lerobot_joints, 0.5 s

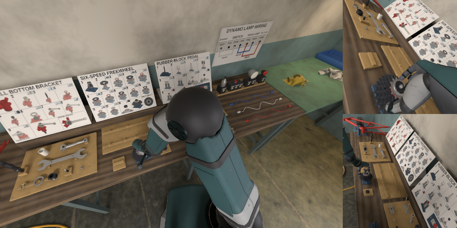R joints -54 28 134 -21 0, 317 382 85, 2 3 -100, 59 81 4, 42, tips 15 10 124, 15 89 125, 6 44 74. Torso joints 669. Base. Camera 15 180 797, 64 7 -76, 10 -99 0
{"j1.pos": -54.1, "j2.pos": 28.2, "j3.pos": 133.7, "j4.pos": -21.1, "j5.pos": -0.1, "grip.pos": 43, "thumb_x.pos": 15.4, "thumb_y.pos": 9.7, "thumb_z.pos": 124.4, "index_x.pos": 14.9, "index_y.pos": 88.9, "index_z.pos": 124.9, "middle_x.pos": 6.4, "middle_y.pos": 43.7, "middle_z.pos": 74.2, "t1.pos": 668.9, "forward.pos": 0.0, "left.pos": 0.0, "turn_left.pos": 0.0}

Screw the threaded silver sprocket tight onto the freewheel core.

{"j1.pos": -52.5, "j2.pos": 28.9, "j3.pos": 133.4, "j4.pos": -19.9, "j5.pos": -0.2, "grip.pos": 27, "thumb_x.pos": 15.0, "thumb_y.pos": 10.1, "thumb_z.pos": 124.4, "index_x.pos": 15.6, "index_y.pos": 78.4, "index_z.pos": 126.0, "middle_x.pos": 6.4, "middle_y.pos": 43.7, "middle_z.pos": 73.4, "t1.pos": 668.2, "forward.pos": 0.1, "left.pos": 0.0, "turn_left.pos": 0.0}
